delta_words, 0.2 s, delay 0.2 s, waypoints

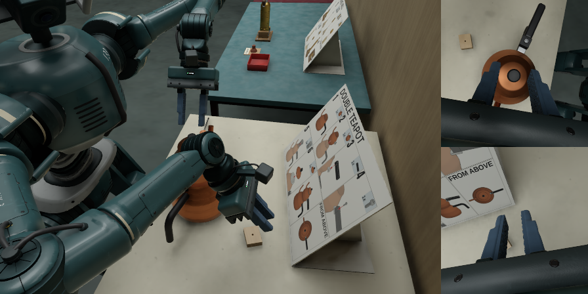R 67 519 359, 56 82 -13, -22 -1 -97, 19. L -91 413 570, -11 83 -54, -98 1 22, 38. Base. Camera 706, -4 66 75, 100 5 0

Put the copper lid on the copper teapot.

R near 1 tipaway 0 L right 80 up 10 away 20 tipnear 1 ccw 13 B499500500
